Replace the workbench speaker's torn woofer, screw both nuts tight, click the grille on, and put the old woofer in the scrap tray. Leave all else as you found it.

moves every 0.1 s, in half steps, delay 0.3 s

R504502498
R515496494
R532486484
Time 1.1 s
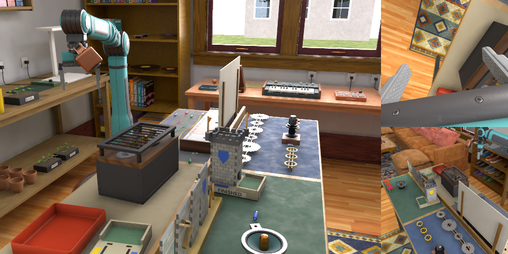C518 R399571577500600500595500531110

R561470468497500500500
R587452453494500498500
R610440443488500496500
R622432437485500494500
R627430433484500495500
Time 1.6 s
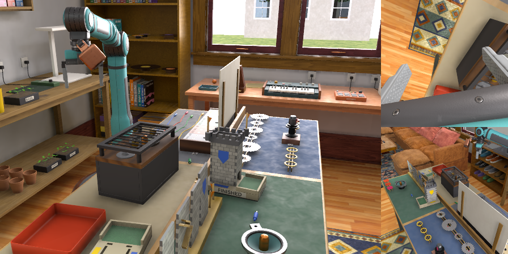C518 R404569574500600499595500531110

R629428434482500494500
R629428431482500494500
R630428433483500492500
R630428433483500492500
R631430431485500494500
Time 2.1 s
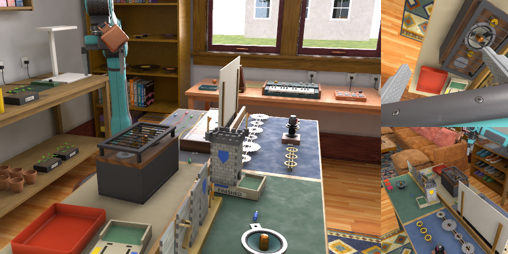C518 R427555562503599489595501531110

R630428433484500495500
R629428431484500495500
R627430433482500494500
R625430433483500492500
R611440441485500494500
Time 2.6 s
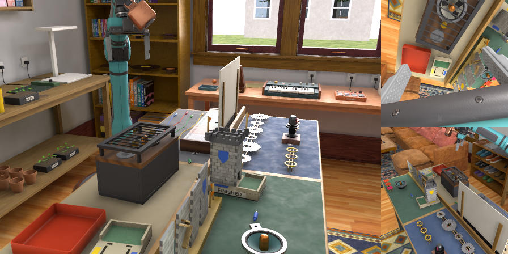C518 R451540550506597478595501530110

R591452451489500494500
R564470465492500497500
R537484480
hold
hold
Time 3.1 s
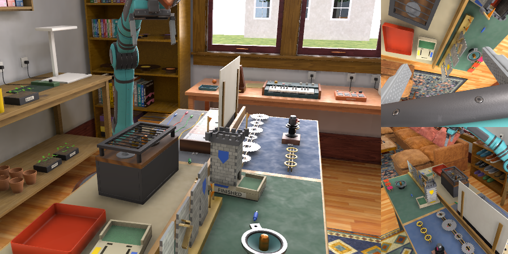C518 R473527538510595469595500530110

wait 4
R504506498
R505506496
hold
R505506496
hold
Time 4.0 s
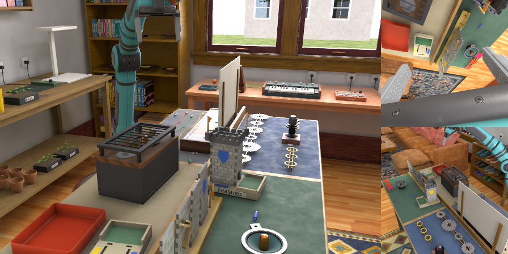C518 R476526537510594468595500530110

hold
hold
R490514507
R473528520500504500500
R447546541507506500500
R427560561514510501500
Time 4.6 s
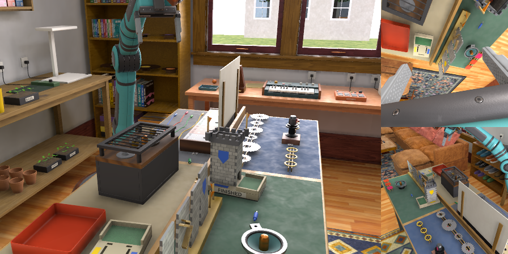C518 R476526537510594468595500530110

R415572571520512500500
R408580576524512501500
R406580579524512501500
R403582580526512502500
R404582578526514502500
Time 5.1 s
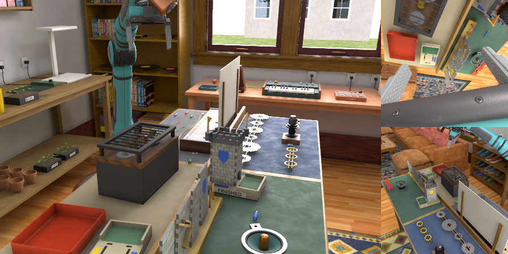C518 R466534544509596472596498526110

R403582580526514502500
R403580580525514504500
R403580580525512504500
R403578580526512505500
R404580578526512505500
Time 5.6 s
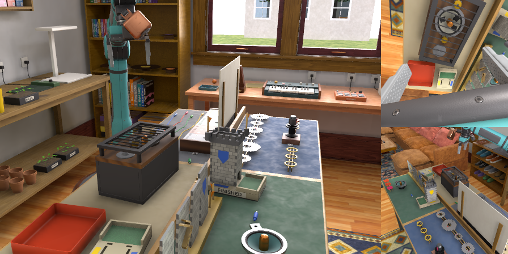C518 R447549560507599488598495517110

R403580580526512505500
R403578580525512506500
R403578580525512506500
R406578579525512506500
R407578578525510506500
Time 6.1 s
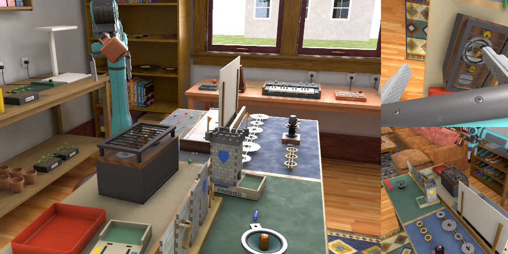C518 R427564575505600504600495508110

R412574574525510506500
R425562561521508506500
R443546547515506506500
R467530528509504504500
R485516514
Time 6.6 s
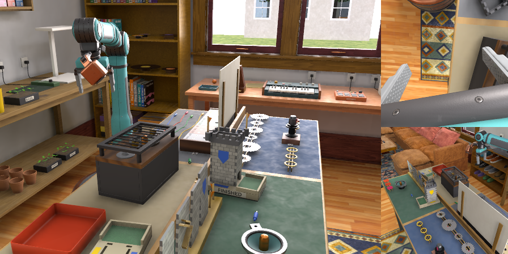C518 R408579591503598521600497500110

hold
R500504500502500501500
R501502498
hold
hold
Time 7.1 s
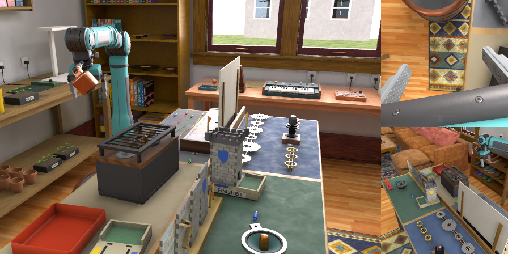C518 R401585597501596527600500497110

B501496504
B502490511
B504482521
B505475529
B507468537
